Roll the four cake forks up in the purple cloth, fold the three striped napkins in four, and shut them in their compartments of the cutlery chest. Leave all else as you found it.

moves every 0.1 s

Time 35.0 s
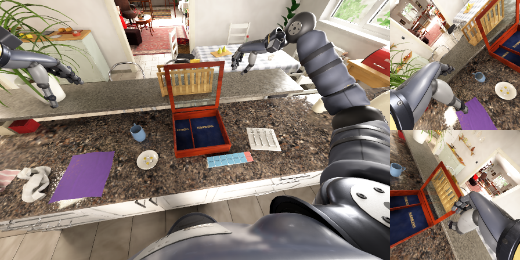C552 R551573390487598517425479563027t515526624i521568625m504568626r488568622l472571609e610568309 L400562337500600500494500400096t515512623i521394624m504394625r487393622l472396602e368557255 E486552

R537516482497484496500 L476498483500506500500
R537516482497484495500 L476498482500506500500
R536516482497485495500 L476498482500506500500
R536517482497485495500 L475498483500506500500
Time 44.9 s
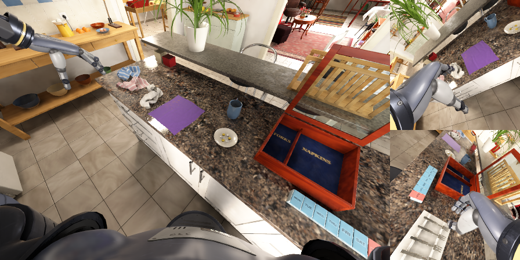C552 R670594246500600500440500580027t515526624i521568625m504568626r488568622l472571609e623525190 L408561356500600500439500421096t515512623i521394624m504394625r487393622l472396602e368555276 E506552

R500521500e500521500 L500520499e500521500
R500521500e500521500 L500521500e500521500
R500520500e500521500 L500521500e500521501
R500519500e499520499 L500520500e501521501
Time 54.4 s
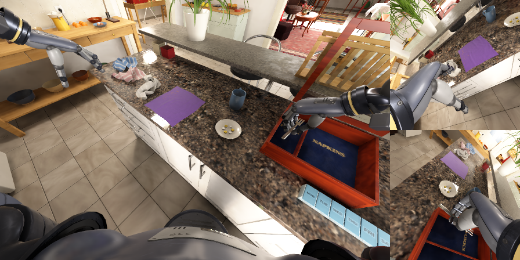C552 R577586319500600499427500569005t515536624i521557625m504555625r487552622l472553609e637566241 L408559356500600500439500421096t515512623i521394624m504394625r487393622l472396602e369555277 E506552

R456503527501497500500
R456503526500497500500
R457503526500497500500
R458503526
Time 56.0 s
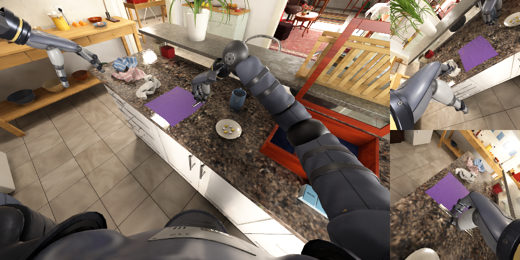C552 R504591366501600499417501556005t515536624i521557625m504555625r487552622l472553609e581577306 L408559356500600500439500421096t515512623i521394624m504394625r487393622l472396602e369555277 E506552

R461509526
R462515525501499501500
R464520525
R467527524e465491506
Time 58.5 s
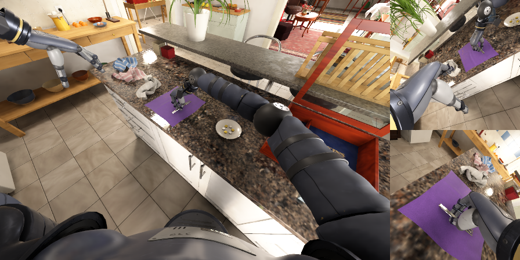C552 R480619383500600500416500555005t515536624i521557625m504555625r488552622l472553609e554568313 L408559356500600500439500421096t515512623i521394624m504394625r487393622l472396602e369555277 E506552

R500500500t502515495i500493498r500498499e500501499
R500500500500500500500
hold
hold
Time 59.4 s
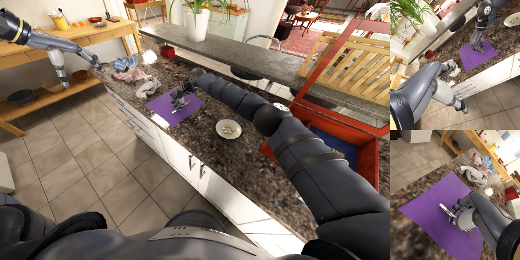C552 R480619383500600500416500555005t516536624i521558626m504556625r488553622l472554609e554569313 L408559356500600500439500421096t515512623i521394624m504394625r487393622l472396602e369555276 E506552

Rt499491500i500509500m500510500r500511500l500515500
Rt499489500i500510500m500510500r500513500
Rt499489500m500509500r500510500l501509500
Rt500495500m500504500l501505500
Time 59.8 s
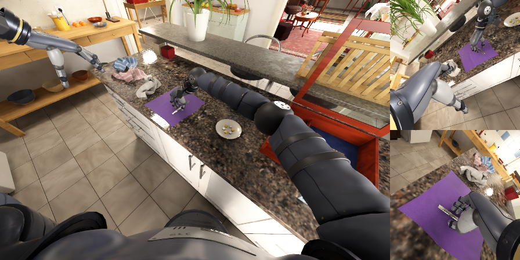C552 R480618383500600500416500555027t515526624i521568625m504567625r488566622l472568610e554567313 L408559356500600500439500421096t515512623i521394624m504394625r487393622l472396602e369555277 E506552

Rr500503500
hold
Rt500501500
R500499500
R501494499
R502488499
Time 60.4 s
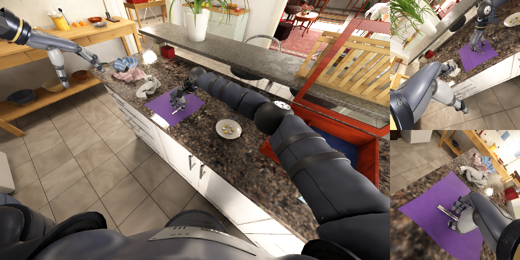C552 R480618383500600500416500555027t515526624i521568625m504568625r487568622l473570610e555567313 L408559356500600500439500421096t515512623i521394624m504394625r487393622l472396602e369555277 E506552

R503481498e507488502
R503476498e507485502
R503473497e507485502
R503474497e507486501
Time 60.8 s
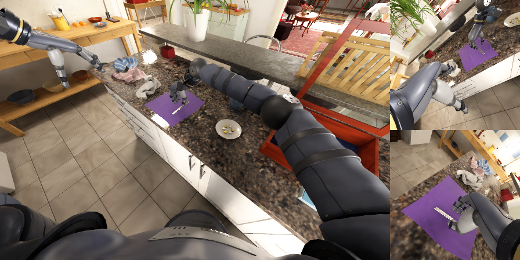C552 R481608382500600500416500555027t515526624i521568625m504568625r487568622l473570610e558562314 L408559356500600500439500421096t515512623i521394624m504394625r487393622l472396602e369555277 E506552

R502479498
R502484499
R501492499
R501497500
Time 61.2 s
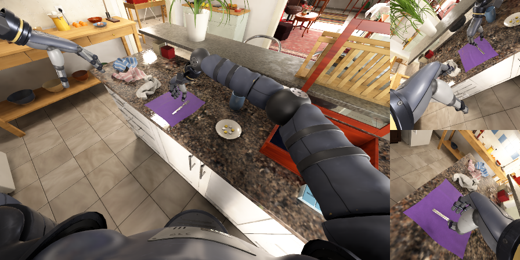C552 R482601381500600500416500555027t515526624i521568625m504568625r487568622l473570610e559558314 L408559356500600500439500421096t515512623i521394624m504394625r487393622l472396602e369555276 E506552

hold
hold
R508495495
R518489489
R529482483
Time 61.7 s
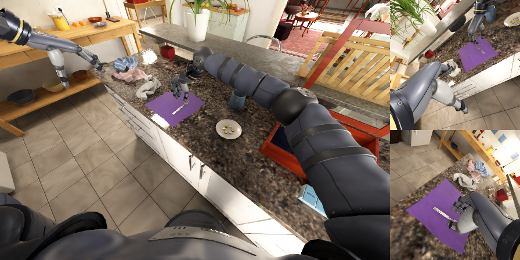C552 R485599379500600500416500555027t515526624i521568625m504568625r487568622l473570610e565557314 L408560356500600500439500421096t515512623i521394624m504394625r487393622l472396602e369555276 E506552

R536477479
R539476477i500499500e548489489
R540478475500500500500e547489487
R541484474500501500500e547493483
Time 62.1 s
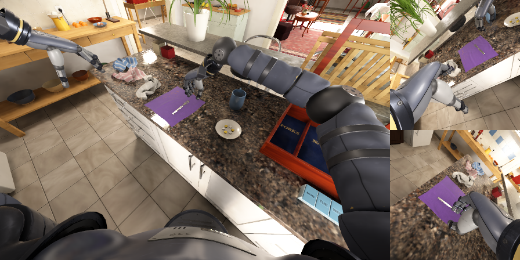C552 R501590369500600501416500555027t515526624i521568625m504568625r487568622l473570610e585553309 L408559356500600500439500421096t515512623i521394624m504394625r487393622l472396602e369555277 E506552

R543490473499502500500e547497479
R544495472499503500500e544499477
R544498472499503500500e544501473
R543498472499503500500e542501470
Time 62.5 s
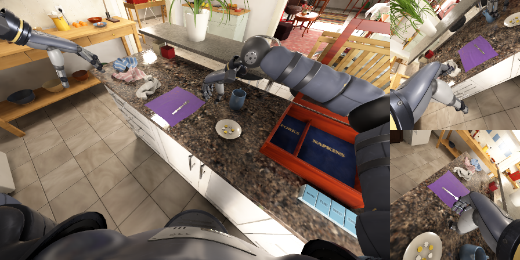C552 R520587357500600501419499558027t515526624i521567625m504568625r487568622l473570610e604552299 L408559356500600500439500421096t515512623i521394624m504394625r487393622l472396602e369555276 E506552

R543498472499502500500e539501468
R543499472500502500500e537501465
R544499472500503500500
R544499472499503500500
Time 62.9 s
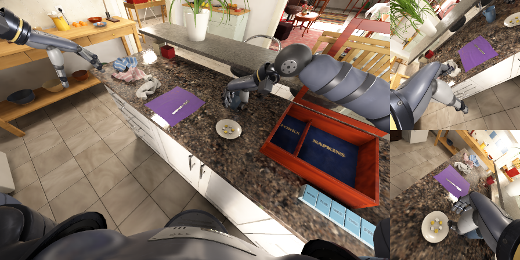C552 R539586345499600501421499562027t515526624i521567625m504568625r487568622l473570610e621553283 L408559356500600500439500421096t515512623i521394624m504394625r487393622l472396602e369555277 E506552

R543499472499503500500
R543499473499503500500
R543499473499503499500
R543499472500503499500
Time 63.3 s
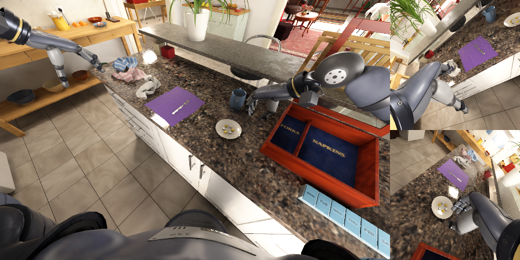C552 R557585333500600501424499565027t515526624i521567625m504568625r487568622l473570610e633554264 L408559356500600500439500421096t515512623i521394624m504394625r487393622l472396602e369555277 E506552

R543499472500503500500
R543498472
R543498472499502500500
R543499473499503500500
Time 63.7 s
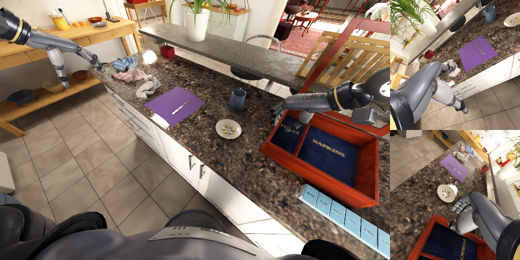C552 R576585321499600501427499568027t515526624i521567625m504568625r487568622l473570610e639553241 L408559356500600500439500421096t515512623i521394624m504394625r487393622l472396602e369555277 E506552

R543499473499503500500
R542500471500503500500
R541500470500503500500
R540501468500502499500e493497454
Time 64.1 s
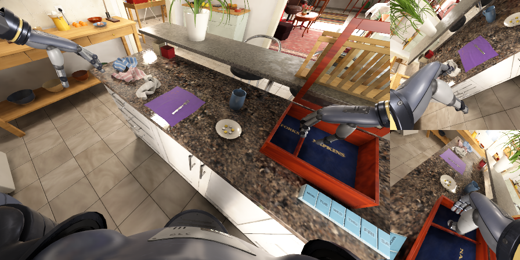C552 R594585308499600501430499572027t515526624i521567625m504568625r487568622l473570610e638550218 L408559356500600500439500421096t515512623i521394624m504394625r487393622l472396602e369555277 E506552

R539502467499502499500e490499456
R539502466499502500500e488500458
R539503466500502500500
R538503466500502500500
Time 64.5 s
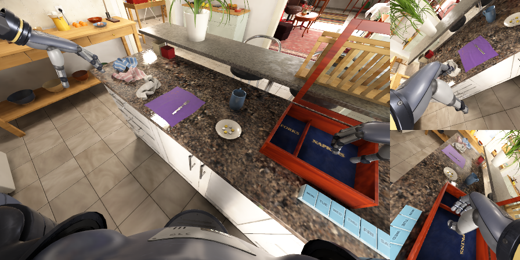C552 R611586293499600501432499574027t515526624i521567625m504568625r487568622l473570610e632550199 L408559356500600500439500421096t515512623i521394624m504394625r487393622l472396602e369555276 E506552

R538503466499502500500
R538502467499502500500
R538502467500502500500
R538502466500502499500
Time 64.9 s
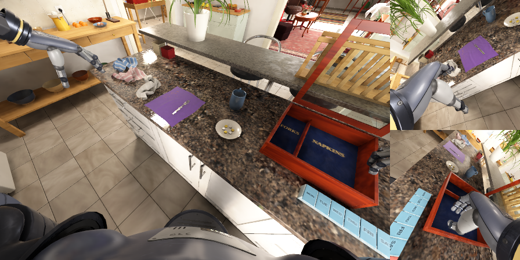C552 R628587278499600501435499576027t515526624i521567625m504568625r487568622l473570610e626550187 L408560356500600500439500421096t515512623i521394624m504394625r487393622l472396602e369555276 E506552

R538503465499502499500e489505483
R538503466499502500500
R538503467500502500500
R538503466500502500500
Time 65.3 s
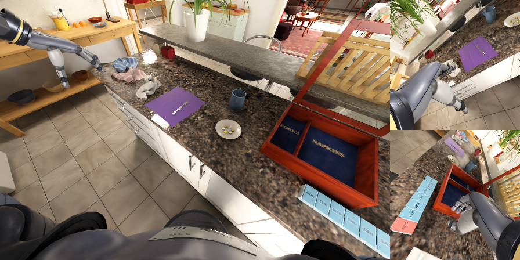C552 R644588263499600501437499578027t515526624i521567625m504568625r487568622l473570610e622552181 L408560356500600500439500421096t515512623i521394624m504394625r487393622l472396602e369555276 E506552

R538503465499502500500
R538504466499502499500
R538507468499502499500
R537514470
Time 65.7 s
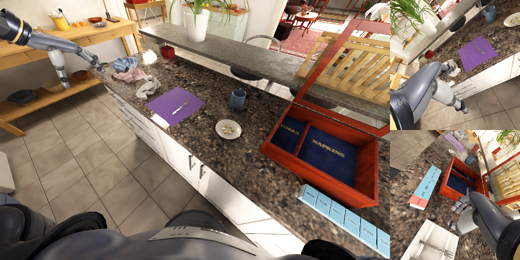C552 R661590248499600501439499580027t515526624i521567625m504568625r487568622l473570610e621552180 L408560356500600500439500421096t515512623i521394624m504394625r487393622l472396602e369555277 E506552

R535523473500501500500
R529533478
R522539484
R513535491499500499500
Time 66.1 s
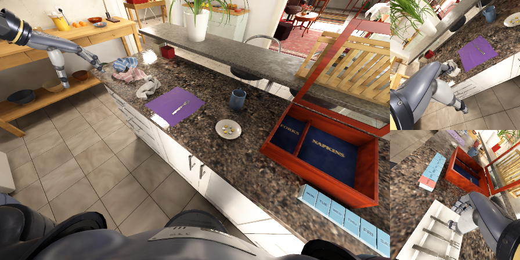C552 R673604239499600501440498580027t515526624i521567625m504568625r487568622l473570610e623555184 L408559356500600500439500421096t515512623i521394624m504394625r487393622l472396602e369555276 E506552

R506527496
R502514499
R500504500
hold
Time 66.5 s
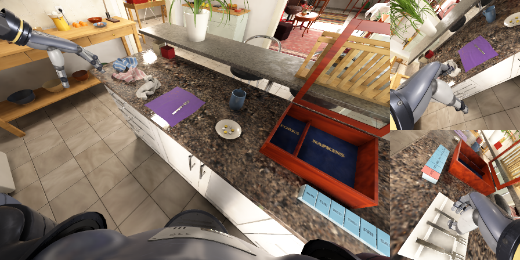C552 R675611237500600501440499580027t515526624i521567625m504568625r487568622l473570610e624557185 L408560356500600500439500421096t515512623i521394624m504394625r487393622l472396602e369555276 E506552

hold
R500502500
R500504500
R500507500
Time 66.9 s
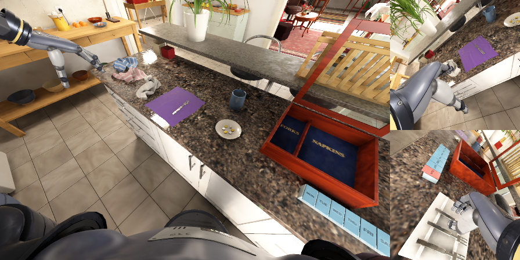C552 R675612237500600500440499580027t515526624i521567625m504568625r487568622l473570610e624557184 L408560356500600500439500421096t515512623i521394624m504394625r487393622l472396602e369555276 E506552

R500509500
R500509500
R500509500
R500508500
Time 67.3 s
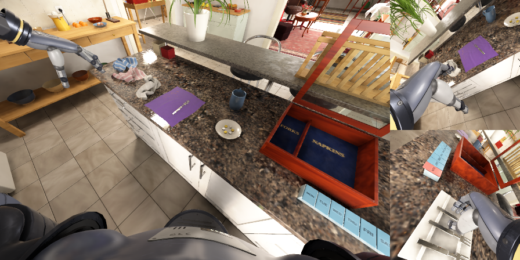C552 R675616237500600500440499580027t515526624i521567625m504568625r487568622l473570610e624559185 L408560356500600500439500421096t515512623i521394624m504394625r487393622l472396602e369555276 E506552

R500506499
hold
hold
hold
Rt500504500i500495500m500495500r500495500l500495500
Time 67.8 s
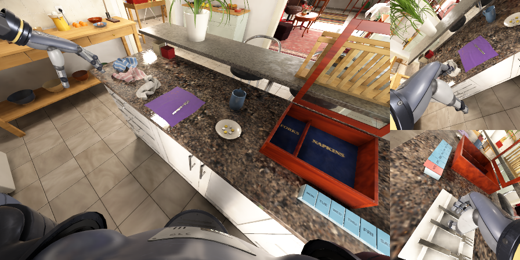C552 R675618237500600500440499580026t515526624i521567625m504568625r487568622l473570610e624559185 L408560356500600500439500421096t515512623i521394624m504394625r487393622l472396602e369555276 E506552

hold
Ri500495500m500495500r500495500l500495500
Rt500503500i500495500m500495500r500495500l500494500
Rt500503500i500495500m500495500r500495500l500494500
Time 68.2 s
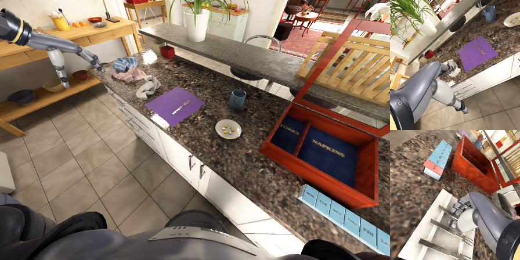C552 R675618237500600500440499580015t515530624i521561626m504561625r487562622l473563610e624559185 L408560356500600500439500421096t515512623i521394624m504394625r487393622l472396602e369555276 E506552

Ri500495500m500495500r500495500l500494500
Rt500503500i500494500m500495500r500495500l500494500
Rt500503500i500494500m500495500r500495500l500494500
Rt500504500i500494500m500495500r500495500l500494500
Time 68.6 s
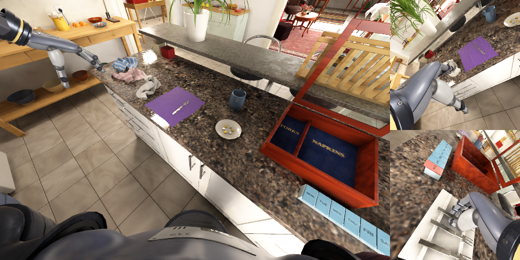C552 R675618237500600500440499580008t515532624i521555626m504556626r487555622l472556610e624559185 L408560356500600500439500421096t515512623i521394624m504394625r487393622l472396602e369555276 E506552

Rt500501500i500498500m500499500r500493500l500495499
Rt500506498i499497498m500499499
Rt501512496i499494497m500498498r500498499
Rt501514495r500498499
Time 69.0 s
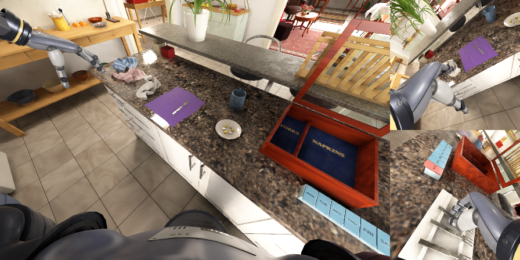C552 R675618237500600500440499580006t516533624i521555626m504554625r487552622l472552609e624559185 L408560356500600500439500421096t515512623i521394624m504394625r487393622l472396602e369555276 E506552

Rt500510497
hold
hold
Rr501498499
Rt500510497
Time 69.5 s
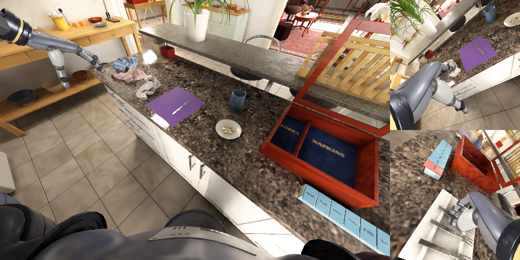C552 R675618237500600500440499580006t516534624i521555626m504554625r487551622l472552609e624559185 L408560356500600500439500421096t515512623i521394624m504394625r487393622l472396602e369555276 E506552

hold
hold
R499497500t500511497i499493497
R499493500
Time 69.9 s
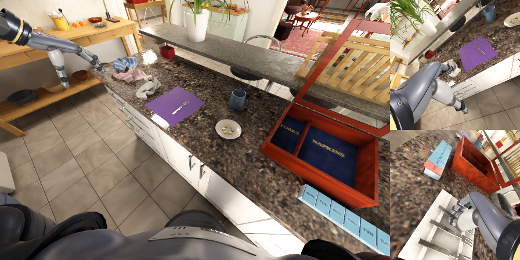C552 R675617237500600500440499580006t516534624i521555626m504554625r487551622l472552609e624559185 L408560356500600500439500421096t515512623i521394624m504394625r487393622l472396602e369555276 E506552

R500489500i499492497
R500486500t500512496i500492497
R500484500
R500485500t499512496m500498499
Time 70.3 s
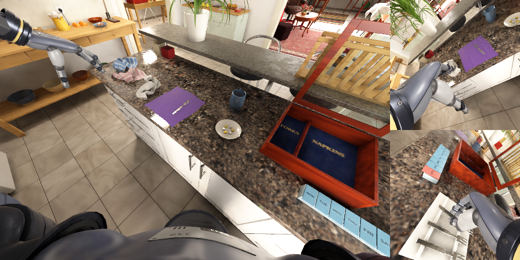C552 R675611237500600501440499580005t516534624i521555626m504554625r487551622l472552609e624557184 L408560356500600500439500421096t515512623i521394624m504394625r487393622l472396602e369555276 E506552

R500488500
R500491500t499512496i499491497
R500495500
hold
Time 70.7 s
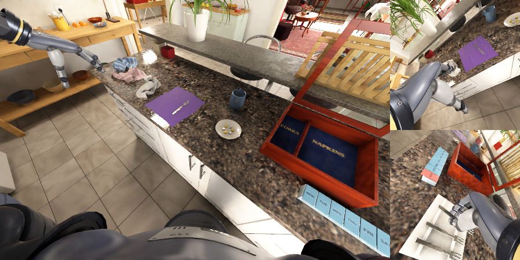C552 R675608237500600500440499580005t516534624i521555626m504554625r487552622l472552609e624556184 L408560356500600500439500421096t515512623i521394624m504394625r487393622l472396602e369555276 E506552

hold
R498490504
R496478508
R492466513
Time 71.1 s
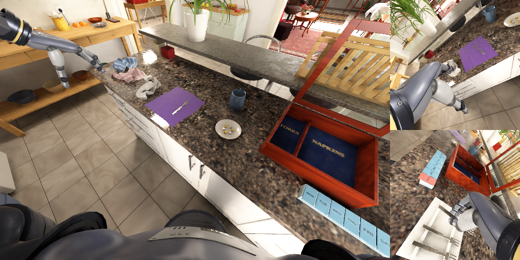C552 R674601239500600500440500580005t516534624i521555626m504554625r487552622l472552609e624555184 L408559356500600500439500421096t515512623i521394624m504394625r487393622l472396602e369555276 E506552

R488459518
R479464524499499500500
R471474529
R465485532500498500500
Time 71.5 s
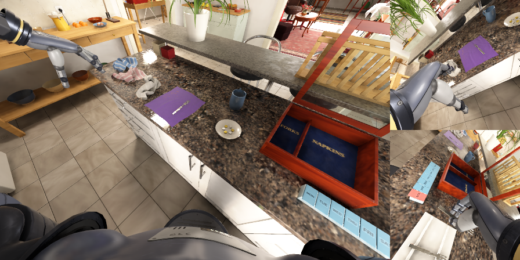C552 R664588251500600499439501579005t515534624i521555626m504554625r487552622l472552609e624551184 L408560356500600500439500421096t515512623i521394624m504394625r487393622l472396602e369555276 E506552

R462494532
R460498532501498500500
R460499532
R460499533500498501500
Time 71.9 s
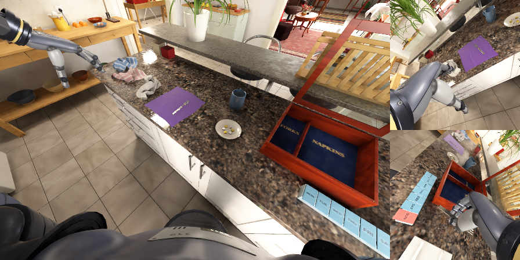C552 R647587265501600500437501578005t515534624i521555626m504554625r487552622l472552609e623551183 L408559356500600500439500421096t515512623i521394624m504394625r487393622l472396602e369555277 E506552

R460499533500498501500
R461499533500498500500
R461498533501498500500
R460498533501498500500
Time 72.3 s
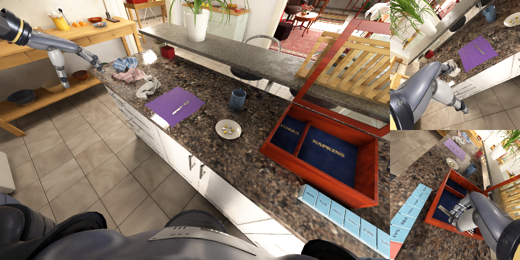C552 R629586279501600499435501576005t515534624i521555626m504554625r487552622l472552609e626550188 L408560356500600500439500421096t515512623i521394624m504394625r487393622l472396602e369555276 E506552

R460499532500498500500
R460499532500498501500
R461499533500498501500e514502529
R461498533501498500500e514504534
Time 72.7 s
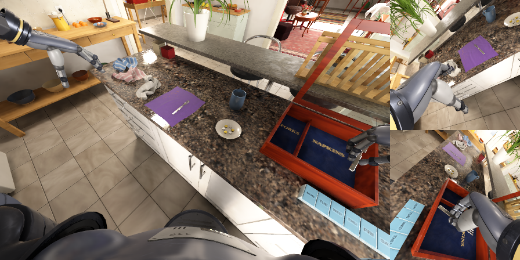C552 R612585294500600499432501574005t515534624i521555626m504554625r487552622l472552609e632549199 L408559356500600500439500421096t515512623i521394624m504394625r487393622l472396602e369555277 E506552

R460498533501498500500
R460498532500498500500
R460500531500498500500
R459501531
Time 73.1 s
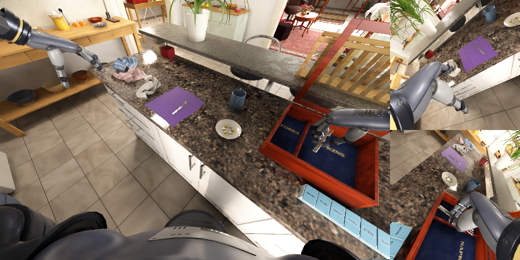C552 R595585308501600499430501571005t515534624i521555626m504554625r487552622l472552609e638551217 L408559356500600500439500421096t515512623i521394624m504394625r487393622l472396602e369555277 E506552

R458501530501499500500
R457501529501498500500
R457503527
R457504527500499500500
